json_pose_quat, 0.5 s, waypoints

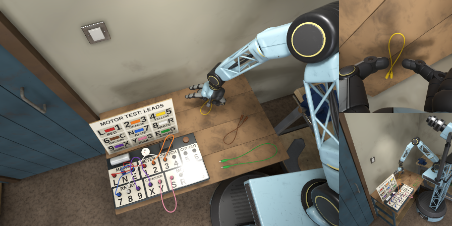R 638 248 110, 6 4 -100, 53 84 6, 26, tips 0 -26 158, 30 124 157, 0 24 160, -30 125 157. Camera 108 483 1172, 42 0 -91, -14 -99 -6
{"arm": {"position": [0.638, 0.248, 0.110], "rotation": [0.022, 0.278, 0.960, 0.026], "gripper": 0.026, "thumb": [0.000, -0.026, 0.158], "index": [0.030, 0.124, 0.157], "middle": [0.000, 0.024, 0.160], "ring": [-0.030, 0.125, 0.157]}}

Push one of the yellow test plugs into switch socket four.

{"arm": {"position": [0.679, 0.244, 0.052], "rotation": [0.013, 0.319, 0.947, 0.041], "thumb": [0.000, -0.027, 0.158]}}
